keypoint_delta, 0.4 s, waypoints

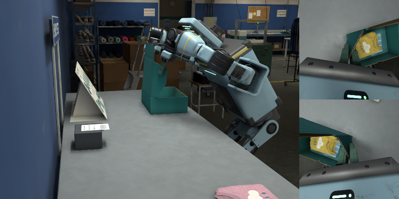R -11 271 2010, -27 93 -26, -68 0 73, 6. L 61 272 1701, -35 93 11, 30 0 95, 6. Base. Camera 515, 0 24 97, 100 0 0

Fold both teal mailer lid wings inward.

R506500493496499500494499510 L502499509496500497499500488 B500500500
